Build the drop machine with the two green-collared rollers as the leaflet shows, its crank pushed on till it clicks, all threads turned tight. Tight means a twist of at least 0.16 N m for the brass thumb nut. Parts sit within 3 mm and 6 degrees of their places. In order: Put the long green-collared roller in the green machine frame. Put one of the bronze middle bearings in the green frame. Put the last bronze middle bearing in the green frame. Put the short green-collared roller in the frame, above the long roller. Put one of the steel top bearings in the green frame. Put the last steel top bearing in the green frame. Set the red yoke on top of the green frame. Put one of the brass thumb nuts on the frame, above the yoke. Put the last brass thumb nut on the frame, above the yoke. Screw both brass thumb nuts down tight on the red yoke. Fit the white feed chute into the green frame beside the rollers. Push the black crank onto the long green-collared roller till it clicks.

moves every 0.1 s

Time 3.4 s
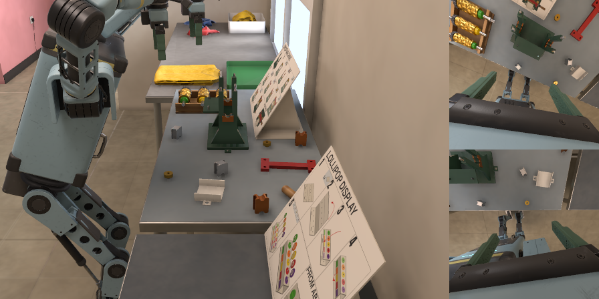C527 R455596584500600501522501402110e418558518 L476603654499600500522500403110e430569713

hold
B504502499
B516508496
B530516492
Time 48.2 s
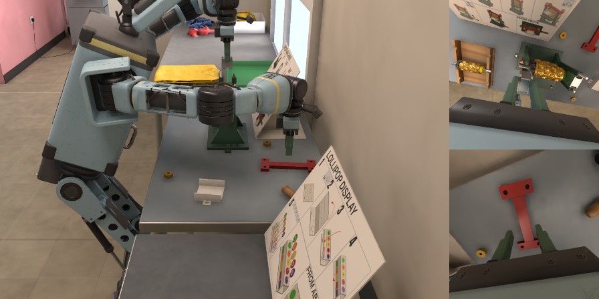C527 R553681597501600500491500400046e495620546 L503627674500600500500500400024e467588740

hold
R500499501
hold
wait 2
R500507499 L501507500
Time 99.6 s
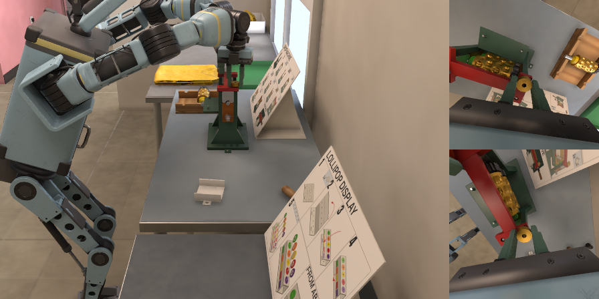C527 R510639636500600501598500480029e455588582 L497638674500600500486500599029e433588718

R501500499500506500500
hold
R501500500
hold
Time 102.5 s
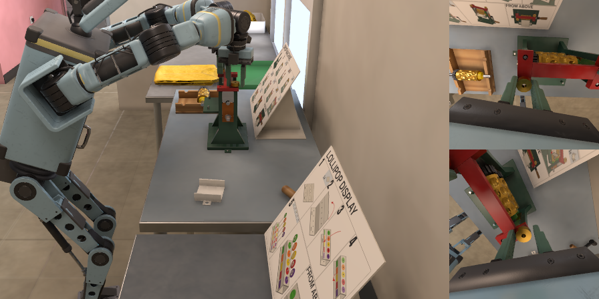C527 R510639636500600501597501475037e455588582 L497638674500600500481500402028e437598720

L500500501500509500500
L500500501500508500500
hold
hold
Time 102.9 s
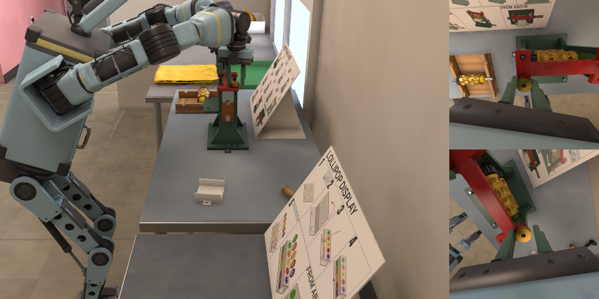C527 R510639636500600501597501475037e455588582 L497638674500600500473500404028e437598720

L500500501500504500500
L500500501500507500500
hold
hold
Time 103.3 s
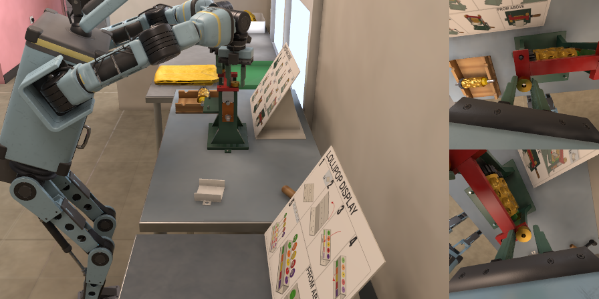C527 R510639636500600501597501475037e455588582 L497638674500600499467499406027e437598720

L500500501500481500510
L500500501500462500509
L500500500500456500500
L500500499500455500500
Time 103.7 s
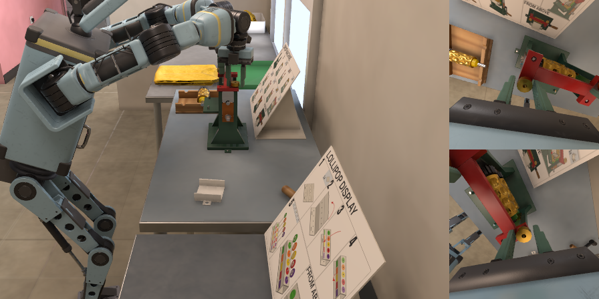C527 R510639636500600501597500475037e455588582 L497638674500600500519500402036e437597720

L500500499500455501500
L500500500499455501500
L500500500500456500500
L500500500500459500500e498495500
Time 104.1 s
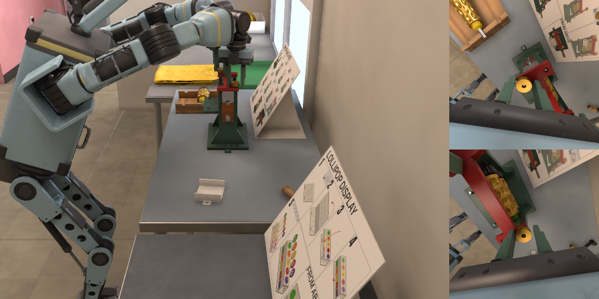C527 R510639636500600501597501475037e455588582 L497638674499600500576500436036e437596720

L500500499500474500500
L500500500500495500485
L500501500500523500500
L500500500500546500500
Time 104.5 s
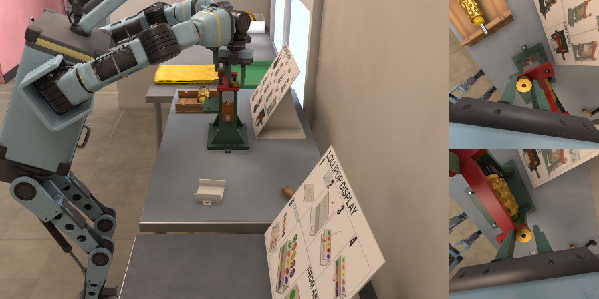C527 R510639636500600501597501475037e455588582 L497638674499600500570500429028e437596720

L500500500500556499500
L500500500500486500500
hold
L500500500500475500490
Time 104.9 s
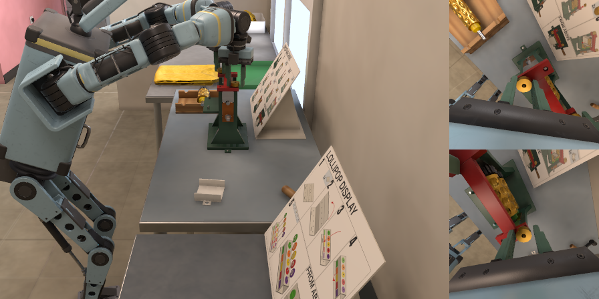C527 R510639636500600501597500475037e455588582 L497638674500600500571500429029e437597720

hold
hold
L500500500500504500500
L500500500500508500500
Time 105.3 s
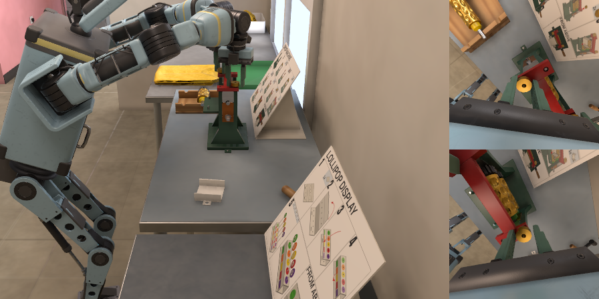C527 R510639636500600501597501475037e455588582 L497638674500600500569500427028e437596720

L500500500500507500500
hold
hold
L500500500500504500500
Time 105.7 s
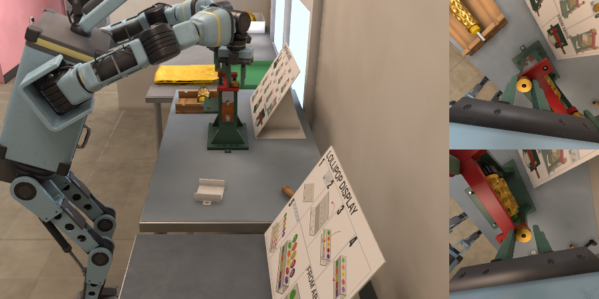C527 R510639636500600501597500475037e455588582 L497638674500600500565500424028e437597720

L500500500500507500500
hold
hold
L500500500500504500500
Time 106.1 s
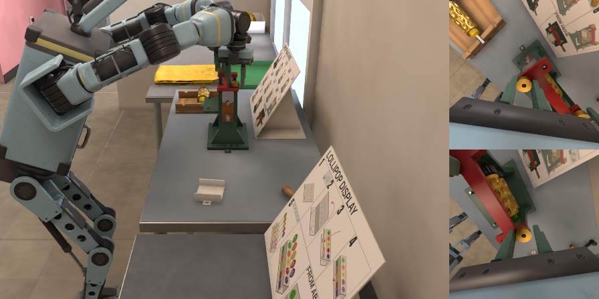C527 R510639636500600501597500475037e455588582 L497638674500600500561500421028e437597720

L500500500500507500500
L500500500500506500500
hold
hold
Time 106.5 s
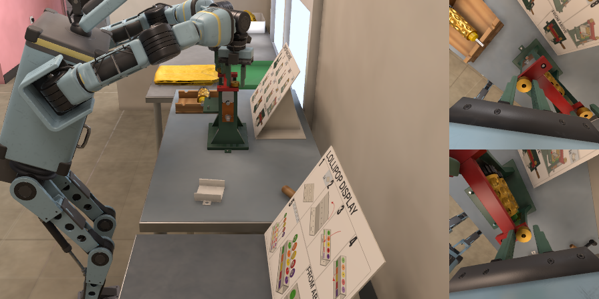C527 R510639636500600501597501475037e455588582 L497638674500600500556500417028e437597720

L500500500500524500500
L500500500500548500500
L500500500500556500500
L500500500500553500504
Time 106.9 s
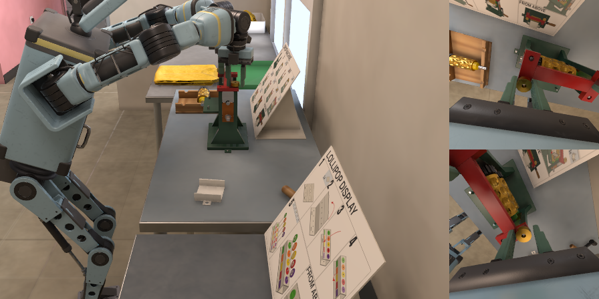C527 R510639636500600501597501475037e455588582 L497638674499600500494500400029e437598720

L500500500500498500490
L500500500500476500490
L500500500500490500490
hold
hold
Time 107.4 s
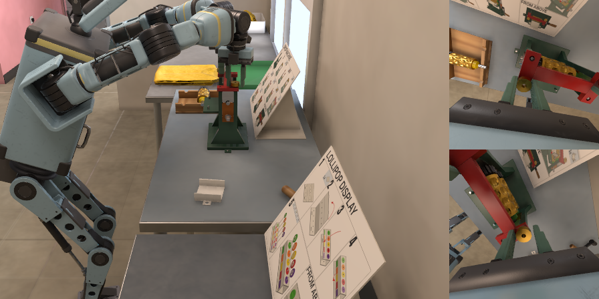C527 R510639636500600501597500475037e455588582 L497638674499600500506500400027e437599720

L500500500500504500500
L500500500500507500500
hold
L500500500500504500500
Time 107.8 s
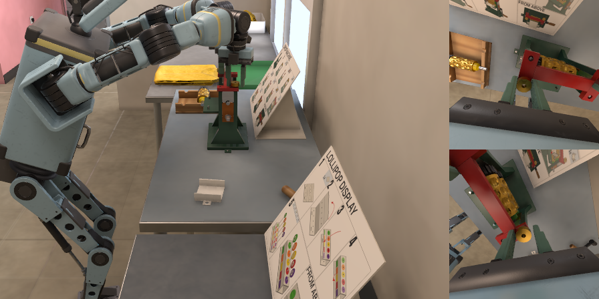C527 R510639636500600501597501475037e455588582 L497638674499600500502500400028e438599720

hold
hold
L500500500500502500510
R500499500 L500499500
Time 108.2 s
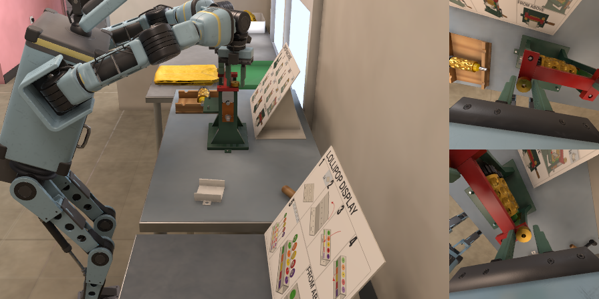C527 R510639636500600501597501475037e455588582 L497638674499600500501500400038e438599720

hold
R500497500 L500497500
R500490500 L499489500
R499481499500498500500 L499480502
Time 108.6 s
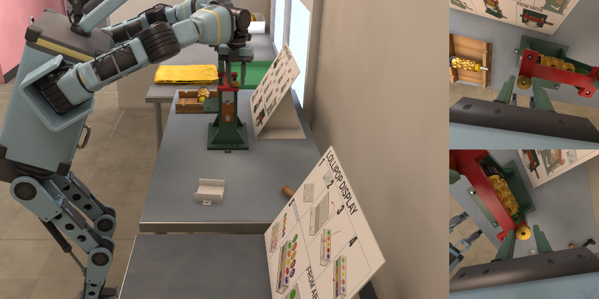C527 R510635636500600501597501476037e455587582 L497634674499600500500500400038e437598719

R497473494500485500500 L499474512
R494469488500470500540 L498471524
R492472478500461500540 L496477539500500499500
R489478470500457500540 L495486549
